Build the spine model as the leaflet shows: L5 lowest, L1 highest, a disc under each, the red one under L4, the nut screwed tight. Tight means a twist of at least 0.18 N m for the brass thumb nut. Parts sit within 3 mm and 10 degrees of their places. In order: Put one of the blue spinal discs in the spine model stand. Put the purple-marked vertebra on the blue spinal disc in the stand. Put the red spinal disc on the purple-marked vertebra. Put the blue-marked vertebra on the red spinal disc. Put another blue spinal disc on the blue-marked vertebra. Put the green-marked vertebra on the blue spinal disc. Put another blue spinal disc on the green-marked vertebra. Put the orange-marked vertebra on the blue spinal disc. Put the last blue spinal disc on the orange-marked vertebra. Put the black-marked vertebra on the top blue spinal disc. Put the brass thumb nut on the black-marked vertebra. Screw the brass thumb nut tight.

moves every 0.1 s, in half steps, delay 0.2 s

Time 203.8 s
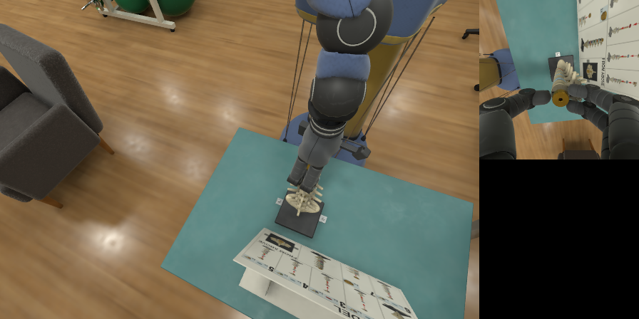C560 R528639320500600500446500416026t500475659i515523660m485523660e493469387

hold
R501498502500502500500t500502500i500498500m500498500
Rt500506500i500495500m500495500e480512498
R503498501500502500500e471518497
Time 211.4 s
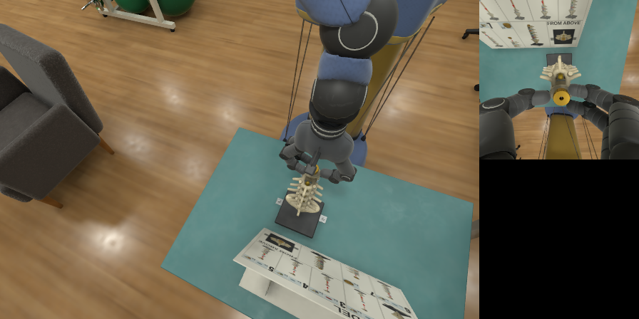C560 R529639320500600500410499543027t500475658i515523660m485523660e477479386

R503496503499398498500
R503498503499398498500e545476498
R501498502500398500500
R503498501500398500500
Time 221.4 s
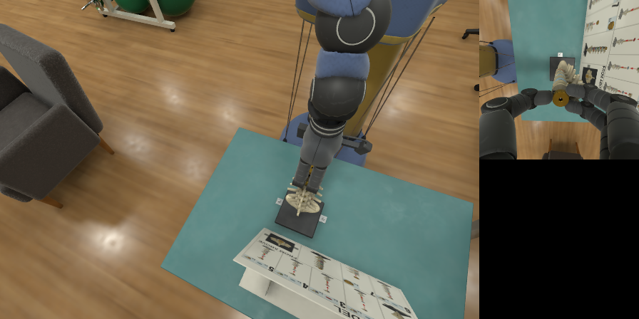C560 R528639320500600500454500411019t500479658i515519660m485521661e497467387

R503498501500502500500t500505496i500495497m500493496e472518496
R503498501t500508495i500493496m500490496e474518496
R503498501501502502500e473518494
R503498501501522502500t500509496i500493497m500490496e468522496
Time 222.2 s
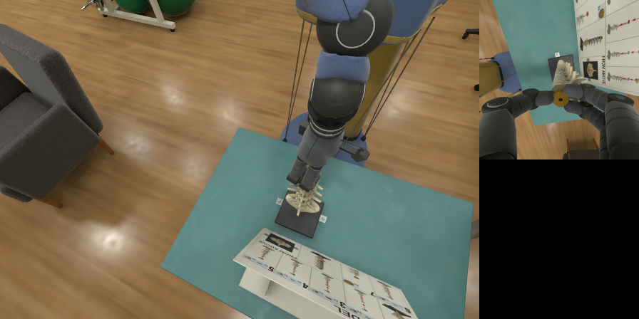C560 R528639320500600500430500429015t500480657i515516659m485519660e484474387

R503498501501604502500m500487494
R505498502499604503500t500513494i500490496
R503498503498602501500e461538495
R503498503500602500500
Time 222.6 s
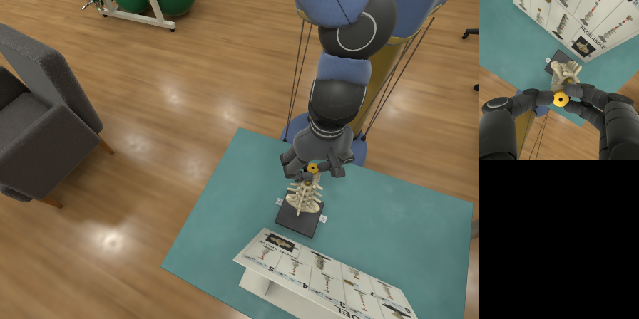C560 R528639320500600500400500497014t500481657i515516659m485519660e475481386

R503498503500602500500
R503498503500604500500e468538496
R503500503501602502500
R505498502501602502500t500512494m500488495
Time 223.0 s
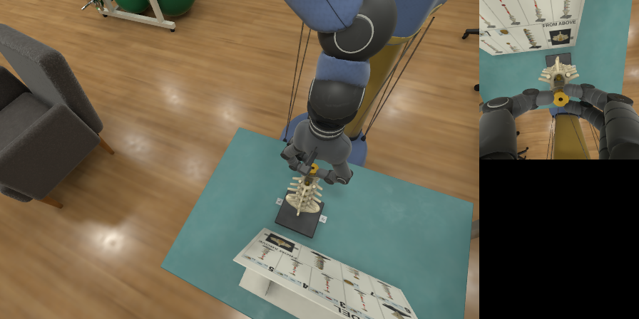C560 R528639319500600500425500566014t500481658i515516660m485519660e467488386

R505498502501604502500
R503500503498602501500t500511494i500491496e472540496
R506500504498602501500
R506498504501602502500
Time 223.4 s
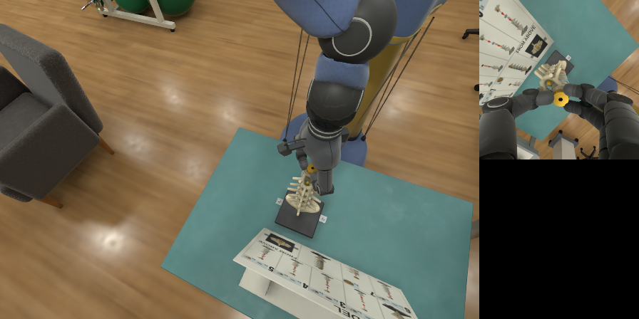C560 R528639319500600500491500600014t500481658i515515660m485519660e460496385

R505500502501604502500i500492496e479540496
R505500502501602502500
R505498502500598500500
R505500502500592500500e490520498
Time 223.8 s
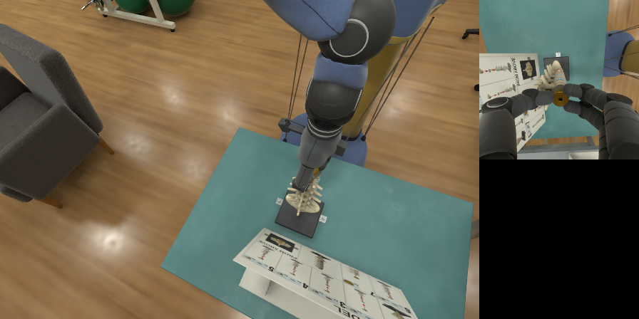C560 R527639320500600500562500578014t500480658i515515660m485518660e455504385

R505500502501588502500e498508496
R505498502501592502500
R505498502501594502500e484532498
R505500502501598502500
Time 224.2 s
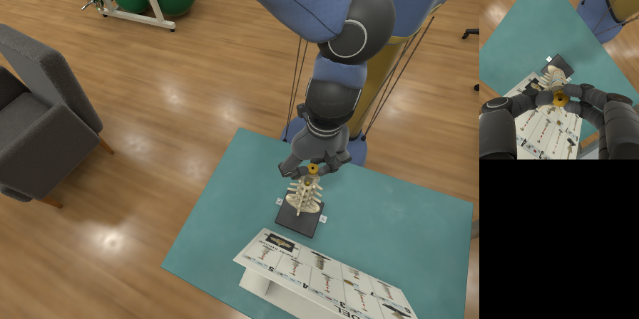C560 R527639320500600500598500522014t500480658i515515660m485518660e452508385

R505500502501598502500e488534497
R504498500500596500500
R503500503499598503500e486536497
R503500503501598502500
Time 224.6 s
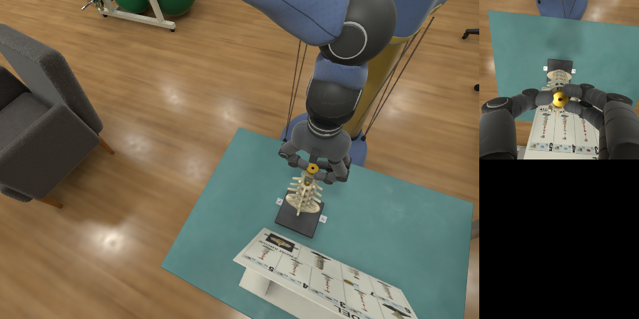C560 R528639320500600500588500452014t500480658i515515660m485518660e449515385

R504500500501598502500e490528498
R503500501500598500500
R503500503501598502500
R503500503501592502500e494528496
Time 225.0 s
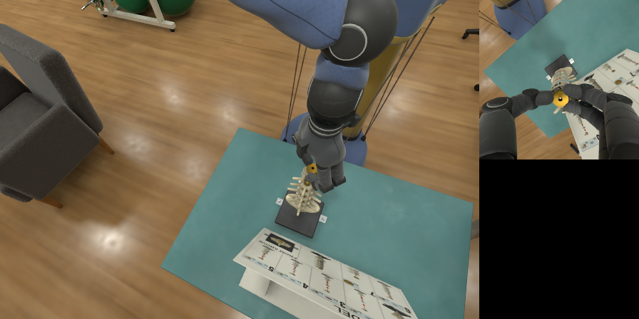C560 R528639320500600500534500406014t500480658i515515660m485518660e446521384

R503500501500556500500
R502500504500520500500
hold
R501500502
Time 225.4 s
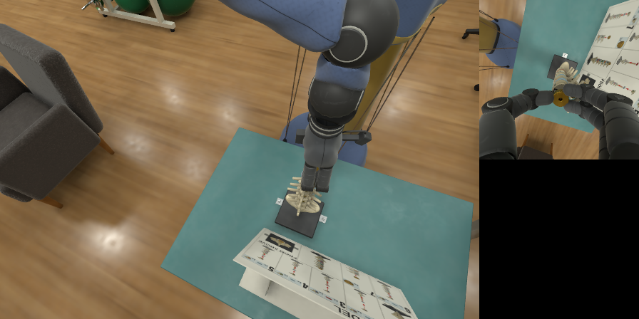C560 R528639320500600500482500402014t500480658i515515660m485519660e445526384

Rt500508496i500494497m500490496
Rt500503499i500498499m500497499e503490501
Rt500499500i500501500m500501500e505480502
R501500502500498500500t500498500i500502500m500502500e507478501
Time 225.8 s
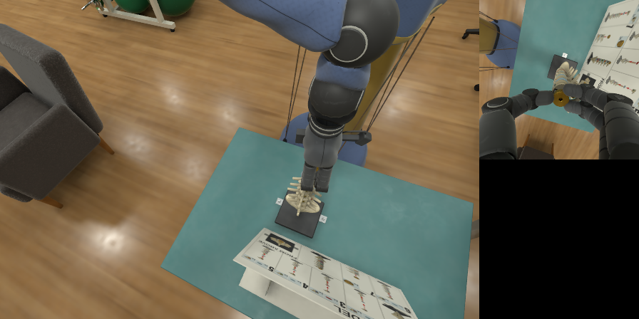C560 R528639320500600500482500402015t500480658i515516660m485519661e445526384

R501498502500492500500t500497500i500503500m500503500e507478501
R501500502500462500500t500496500i500504500m500504500e507478501
R501498502500430500500t500496500i500506500
R501496502500414500500t500498500i500506500m500501499e506474504
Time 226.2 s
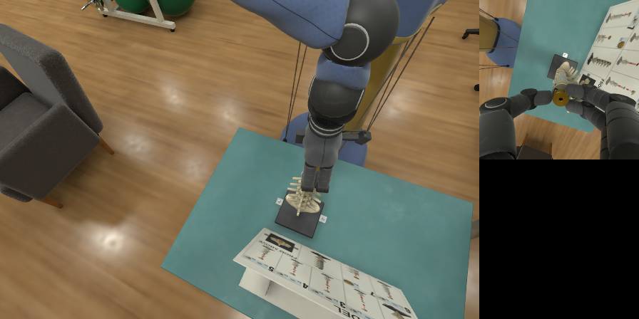C560 R528639320500600500488500401021t500477658i515519660m485522661e447521384

R503498501500412500500i500503500
R502498499500412500500e510474502
R502498499502412499500i500499500
R502496499500412500500e510474502
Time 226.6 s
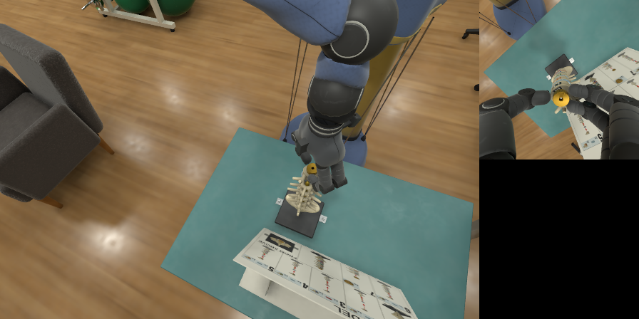C560 R528639321499600500548500412027t500475658i515525660m485524660e449515385

R501498497499418498500
R502498499500448500500
R503498501500482500500
R503498501500498500500
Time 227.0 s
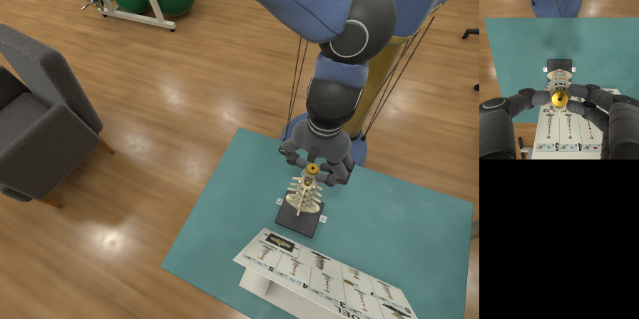C560 R528639320500600500590500456027t500475658i515524660m485524660e451509385

R503498501
Rt500504500i500496500m500496500
Rt500510500i500495500m500495500
R503498501500502500500t500504500i500495500m500495500
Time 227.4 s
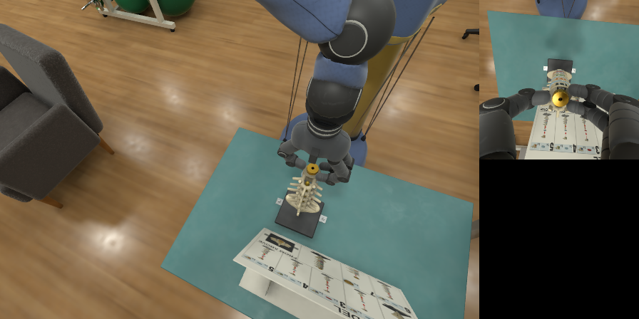C560 R527639320500600500591500459026t500475658i515524660m485524660e452509385

Rt500498500i500495500m500495500
R504498500500502500500i500495500m500500499
Rt500501499i500499499m500498499
R503498501500502500500t500508497i500495497m500494497
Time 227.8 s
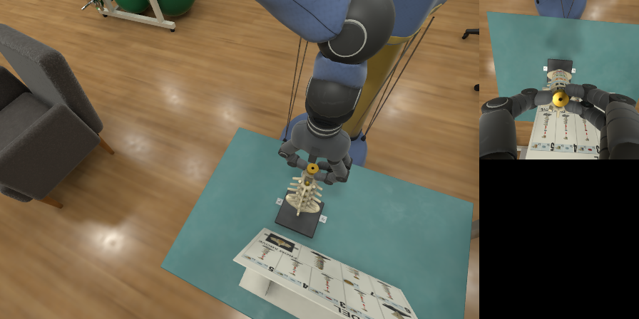C560 R528639320500600500591500458019t500478658i515518660m485519661e451509385

Rt500511495i500494496m500492496
R503498501500508500500t500509496
R504498500501538502500t500509496i500493497m500491496e498510496
R504496500501568502500
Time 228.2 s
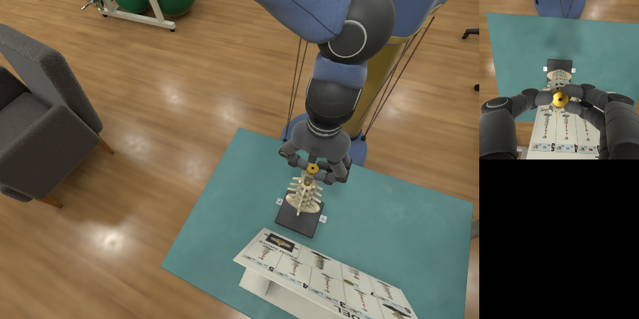C560 R528639320500600500590500456015t500480658i515516659m485519660e451509385

R504498500500582500500e488528498
R503498501500588500500t500510494m500489495
R500498500499588503500t500512494i500495498m500487495
R502498499501588502500t500512493i500495497m500486493e488532497
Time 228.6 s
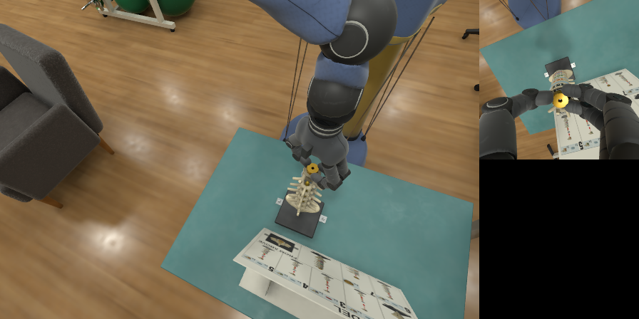C560 R528639321500600500559500419013t500480658i515513658m485519660e450513385

R502498499500588500500
R499498498500584500500t500512494i500497499m500482492e494512500
R496498500500552500500i500499500
R496496500t500511495i500502501m500484493e501494502
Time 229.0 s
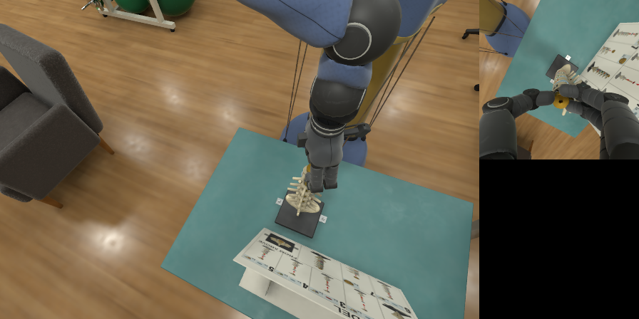C560 R529639321500600500500500400011t500482657i515508657m485521660e448519384

R494496502500506500500t500510495i500503501m500485493
Rt500509496i500504502
Rt500508496i500504502m500485493
R494498500t500506497m500489495
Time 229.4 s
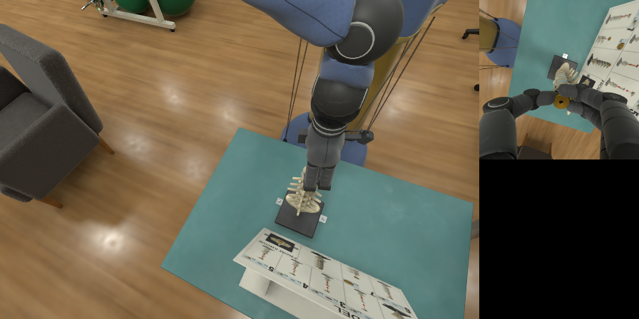C560 R529639320500600500484500401010t500482657i515508657m485522661e449518384

Rt500502499i500501500m500496499
Rt500499500m500501500
Rt500498500i500502500m500501500
Rt500497500i500504500m500503500
Rt500496500i500506500m500504500
Rt500488500i500518501m500512499
Rt500484504i500534508m500522511
Rt500483509i500537511m500516511
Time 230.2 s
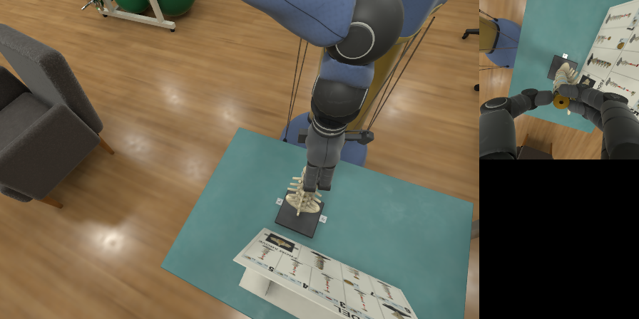C560 R529639320499600500484500401017t500478658i515510657m485525661e449518384

Ri500524509m500505505
Ri500506505
Rt500499502
Rt500499501i500499503
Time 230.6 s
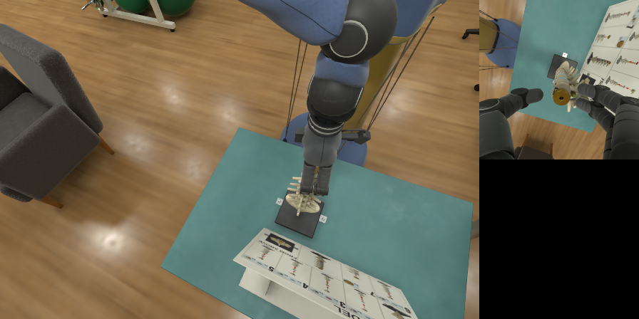C560 R528639321500600500483500401060t500460665i515543666m485542670e448517385

Rt500499500i500499503
Ri500499503
hold
R503502503i500499502
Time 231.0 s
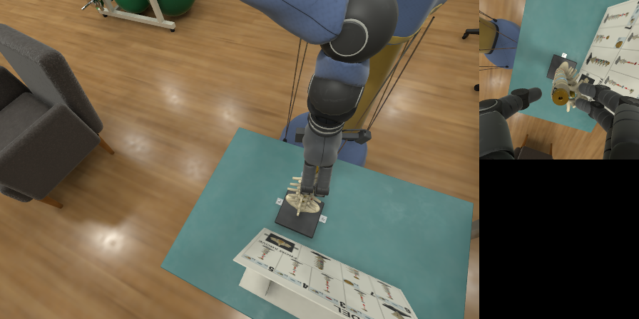C560 R528638320500600499483499401061t500458668i515543669m485541669e447517385

R503494503
R503482503i500498501
R503464503503498501500
R505446507503496501500i500498499
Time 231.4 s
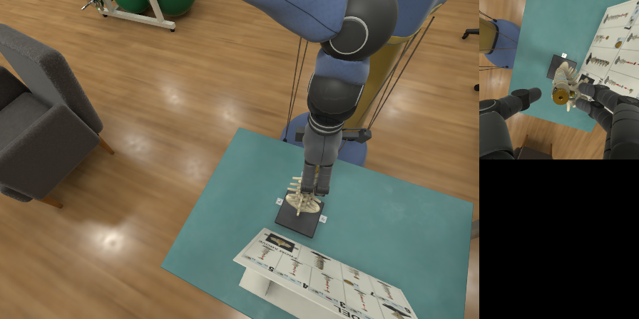C560 R528638320500600499483499401062t500458667i515543671m485541669e447517385

R513438521500490500500e507448517
R523440538500484500500i500500498e517418525
R532448556500476500500e514424527
R537456567502470499500e504450524
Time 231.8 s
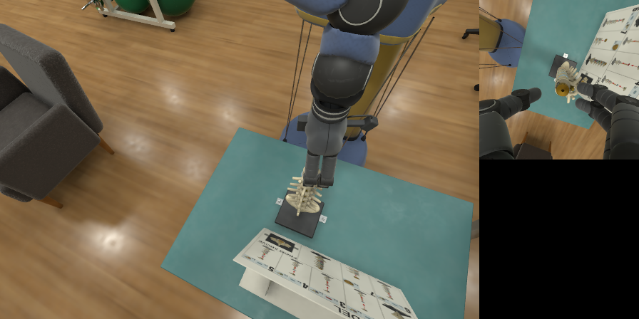C560 R529628322500600500487500401060t500458667i515540670m485541669e448510388

R537460571502468499500
R537462571502468499500
R535464568502470499500
R531468558502474499500e501474517
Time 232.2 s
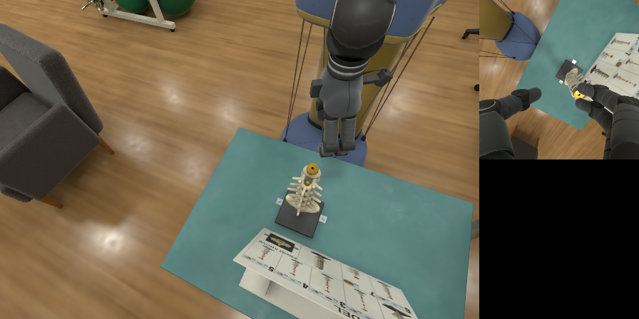C560 R536618336500600499507499400061t500458667i515541669m485541669e450496393

R524476542502482499500
R518484527502488499500
R510494513
hold
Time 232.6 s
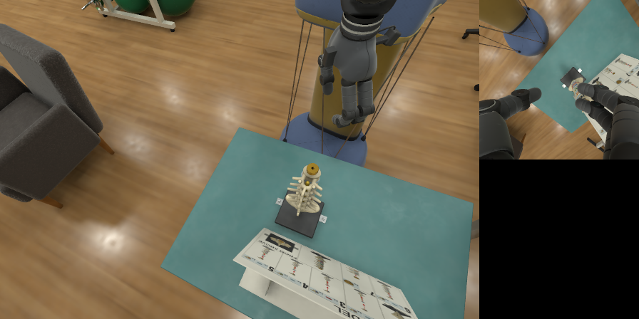C560 R541612348500600499526499403061t500458667i515541669m485541669e450490397

hold
hold
hold
hold
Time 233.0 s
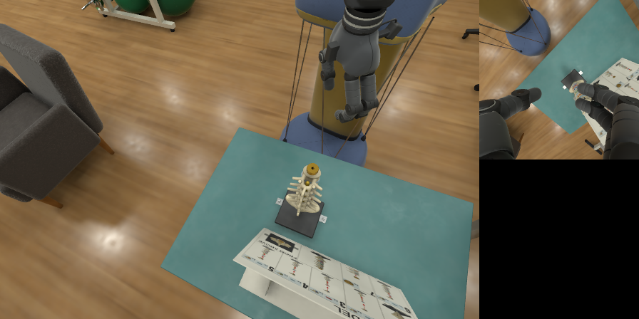C560 R542612350500600500528500404061t500458667i515541669m485541669e450490397

R504500500
hold
hold
hold
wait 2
